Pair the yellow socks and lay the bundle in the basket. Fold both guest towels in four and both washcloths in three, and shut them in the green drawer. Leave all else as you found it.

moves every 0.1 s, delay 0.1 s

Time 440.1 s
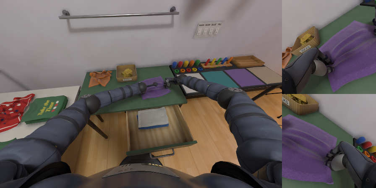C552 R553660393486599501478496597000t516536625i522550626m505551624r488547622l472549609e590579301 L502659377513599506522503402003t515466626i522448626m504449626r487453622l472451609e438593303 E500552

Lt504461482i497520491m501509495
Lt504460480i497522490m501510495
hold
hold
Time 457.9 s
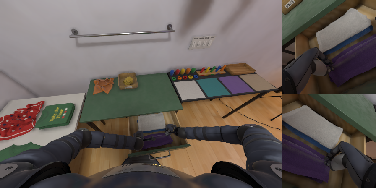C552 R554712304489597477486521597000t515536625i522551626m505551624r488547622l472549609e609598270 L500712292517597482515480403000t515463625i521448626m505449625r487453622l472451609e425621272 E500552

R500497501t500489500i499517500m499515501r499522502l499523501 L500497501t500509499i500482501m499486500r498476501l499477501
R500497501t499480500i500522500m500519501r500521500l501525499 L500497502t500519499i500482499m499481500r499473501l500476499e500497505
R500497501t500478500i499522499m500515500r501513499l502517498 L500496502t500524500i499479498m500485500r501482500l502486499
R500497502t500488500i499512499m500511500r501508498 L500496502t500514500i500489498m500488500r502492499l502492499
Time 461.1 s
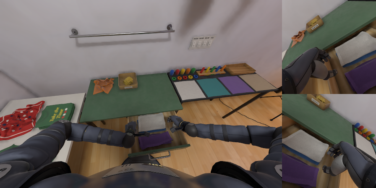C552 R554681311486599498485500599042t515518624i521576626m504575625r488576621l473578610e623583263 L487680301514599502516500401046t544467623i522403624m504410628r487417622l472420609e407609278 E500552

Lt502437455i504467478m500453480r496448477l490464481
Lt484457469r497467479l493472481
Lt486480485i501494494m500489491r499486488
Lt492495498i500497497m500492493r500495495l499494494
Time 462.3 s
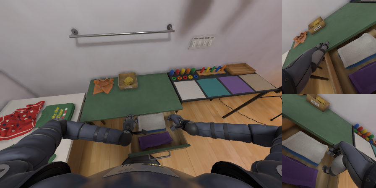C552 R553676313486599498485500599042t515518624i521576626m504575625r488576621l473578610e624581264 L481675304514599504516502401030t555396575i527357597m504346602r483356598l461379588e400604279 E500552

R495483507501500500500 L476478516502500501500
R494482508 L473478516502500501500e475477500
R494483508501500500500 L472479518502500501500e476475499
R494484508 L472482519502500501500e476476496
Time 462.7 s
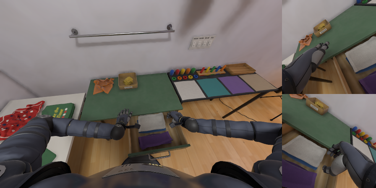C552 R551670316486599499485498599042t515518624i521576626m504575625r488576621l473578610e624579265 L472666310512599507516505401030t555396575i527357597m504346602r483356598l461379588e392597279 E500552

R494485508501500500500 L472485519502500500500e478478493
R494486508 L472490519502500500500e479480491
R493487508501500500500 L471494519502500501500e482482491
R493489508 L470496520502500501500
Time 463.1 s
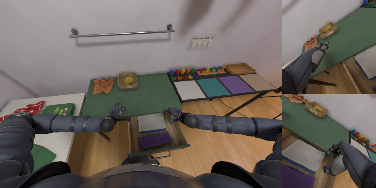C552 R548663320486599501485497599042t515518624i521576626m504575625r488576621l473578610e624577267 L459660319512599509516508402030t555396575i527357597m504346602r483356598l461379588e382587276 E500552

R493489508 L469498521
R492490508 L468499521502500500500
R492491508 L468499520502500501500
R493491508 L467499520
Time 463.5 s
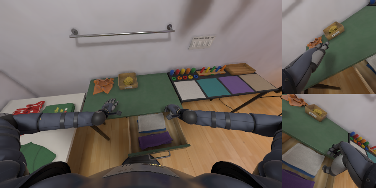C552 R545658323486599501485496599042t515518624i521576626m504575625r488576621l473578610e623576270 L446658328511599512515510402030t555396575i527357597m504346602r483356598l461379588e375580271 E500552

R493491508e496496509 L467499522501499500500e490486493
R492492509501500500500e495496510 L467499522502499500500e492487494
R491493509 L467499522502500501500e493489494
R492493508 L467499522
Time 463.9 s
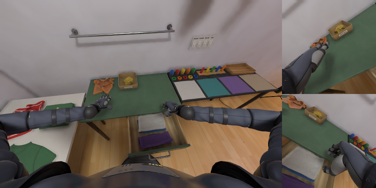C552 R542654327486599502485496599042t515518624i521576626m504575625r488576621l473578610e621575274 L431658338510599514516512402030t555396575i527357597m504346602r483356598l461379588e371574268 E500552

R492492508 L467499522501500501500
R492492508 L468499523502500500500
R491493508 L468499524502500500500
R491493509 L469499524502499501500
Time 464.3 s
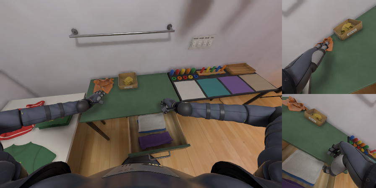C552 R538651331486599502485496599042t515518624i521576626m504575625r488576621l473578610e619574277 L416658348509598516515514402030t555396575i527357597m504346602r483356598l461379588e369571266 E500552

R491492509501500500500 L471500525
R491492509 L473500526501500501500e504496510
R492493509 L475500526502500501500e506497513
R492493508 L477502526
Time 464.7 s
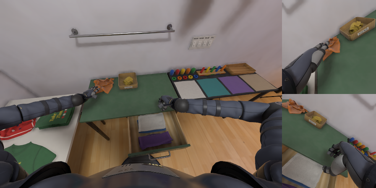C552 R534647335486599503485495599042t515518624i521576626m504575625r488576621l473578610e616574281 L403658359508598518515516403030t555396575i527357597m504346602r483356598l461379588e370569268 E500552

R491492508 L479505525
R492493507 L483507524500500500500
R493494506 L486508521
R495496505 L489506517
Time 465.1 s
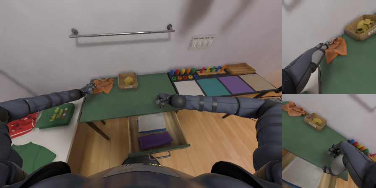C552 R530644338486599503485495599042t515518624i521576626m504575625r488576621l473578610e613573285 L393660371508598519515517403030t555396575i527357597m504346602r483356598l461379588e376570278 E500552

R497497504 L491505513
R498497503 L494503509
R498498501 L497502505
L499501502
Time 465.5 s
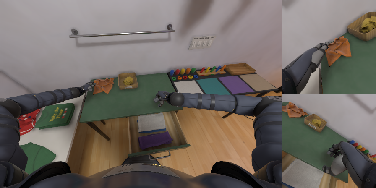C552 R529643340486599503485495599042t515518624i521576626m504575625r488576621l473578610e612573286 L389662376508598519515517403030t555396575i527357597m504346602r483356598l461379588e379571281 E500552

hold
R500500500
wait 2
R500504500e501501501 L500504500e500504500
R500511500e501508501 L500511500e500511500
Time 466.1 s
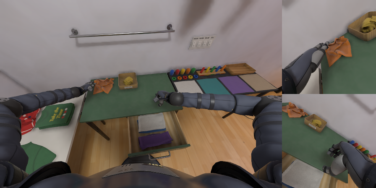C552 R528643340486599503485495599042t515518624i521576626m504575625r488576621l473578610e612573287 L389663377508598519515517403030t555396575i527357597m504346602r483356598l461379588e379571282 E500552

R500518500e501517500 L500518500e500518500
R500523500e500522499 L500523500e501522500
R500524500e500522499 L500524500e502524500
R500521500e500520499 L500521500e501521500
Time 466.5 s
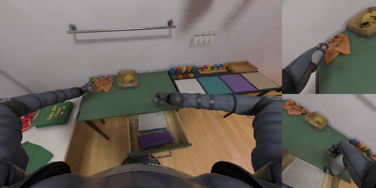C552 R528644340486599503485495599042t515518624i521576626m504575625r488576621l473578610e612572287 L389664377508598519516517403030t555396575i527357597m504346602r483356598l461379588e380571282 E500552

R500519500e501518500 L500519499e500519500
R500518500e501518500 L500518500e499518500
R500520500e501520499 L500520500e500521500
R501519500e501519499 L500519500e500519500
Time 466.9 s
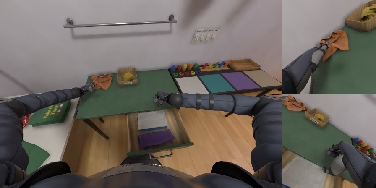C552 R528645340486599503485495599042t515518624i521576626m504575625r488576621l473578610e611572287 L389664377508598519515517403030t555396575i527357597m504346602r483356598l461379588e380571282 E500552

R500518500e501518500 L500518500e500518500
R500518500e501518500 L500517500e499518500
R500515500e502517500 L500515499e498516499
R500507500e502511500 L500508500e498509499
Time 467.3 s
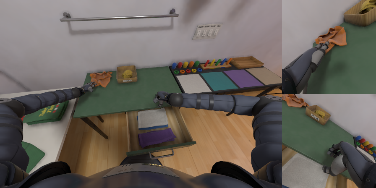C552 R528644340486599503485495599042t515518624i521576626m504575625r488576621l473578610e611572287 L389664377508598519515517403030t555396575i527357597m504346602r483356598l461379588e380571282 E500552

Re501503500 Le499503500
R500500499
hold
hold
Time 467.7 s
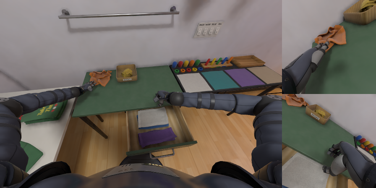C552 R528643340486599503485495599042t515518624i521576626m504575625r488576621l473578610e612572287 L389662377508598519515517403030t555396575i527357597m504346602r483356598l461379588e379571282 E500552

L500501500
L500505500
L500509501
L501511501
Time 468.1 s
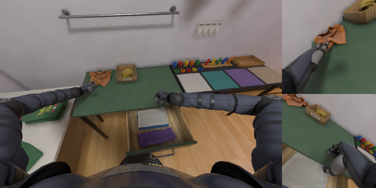C552 R528643340486599503485495599042t515518624i521576626m504575625r488576621l473578610e612572287 L389664377508598519515517403030t555396575i527357597m504346602r483356598l461379588e380572282 E500552

L501512501
L501511502
L500510501
L500506501
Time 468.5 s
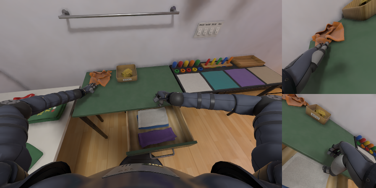C552 R528643340486599503485495599042t515518624i521576626m504575625r488576621l473578610e612572287 L389669378508598519515517403030t555396575i527357597m504346602r483356598l461379588e382576283 E500552

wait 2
Lm501501501
hold
L500501499
Lm500502501r499500500
hold
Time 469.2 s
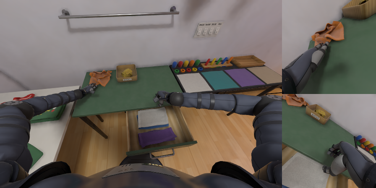C552 R528643340486599503485495599042t515518624i521576626m504575625r488576621l473578610e612572287 L389670378508598519515518403030t555396575i527357597m505346601r483355597l461379588e383578283 E500552

hold
L500501499m500501502
L501501497
L502501493
